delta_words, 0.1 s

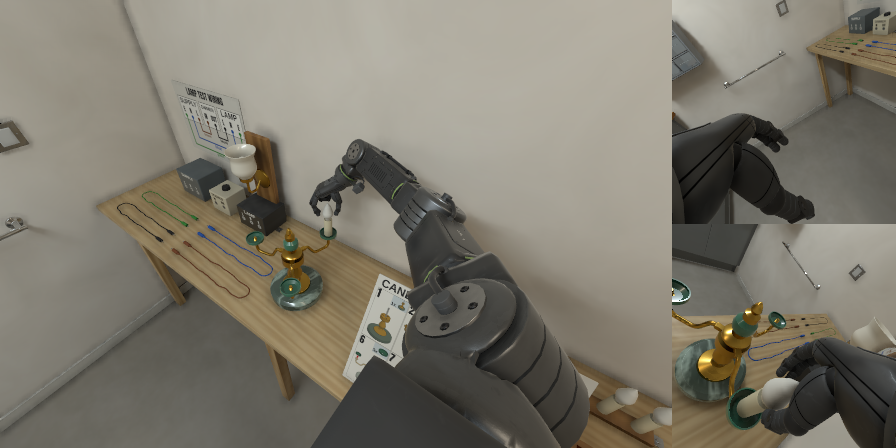R -25 529 652, 2 100 -1, -99 2 11, 38, tips 13 14 104, 20 65 105, 5 65 105, -8 33 55, -18 33 50. L -460 496 -111, 16 96 22, 80 0 -60, 65, tips 13 -1 104, 20 -78 106, 5 -78 105, -8 -34 55, -18 -33 50. Base. Head -53 41. Camera 1594, 0 66 75, 100 0 0

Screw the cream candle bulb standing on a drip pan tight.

R up 1 near 1 ccw 2 open 1t500499500m500500500r500500500l500500500 L right 0 close 1t500500500i500501500m500500500r500500500l500500500 B500500500
